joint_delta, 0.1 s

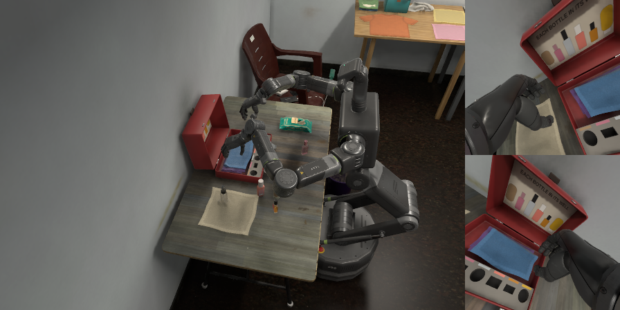R joints 85 32 -64 102 52 -90 62, 565 -94 953, 0 9 -100, 100 1 0, 29, tips 15 25 124, 21 69 125, 4 69 125, -12 69 122, -28 71 109. L joints 92 42 -74 100 57 -83 62, 584 173 947, 0 -5 -100, -100 -9 0, 53, tips 15 -13 124, 21 -81 126, 4 -81 125, -13 -81 122, -28 -83 109. Torso joints 213. Base. Camera 224 1454 2257, 20 -68 -71, -97 -24 -4

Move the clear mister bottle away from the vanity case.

R500500500500500500500501t500500500i500501500m500501500r500500500l500500500 L494536503486501513472501t500500500i500500500m500500500r500500500l500501500 B500500500
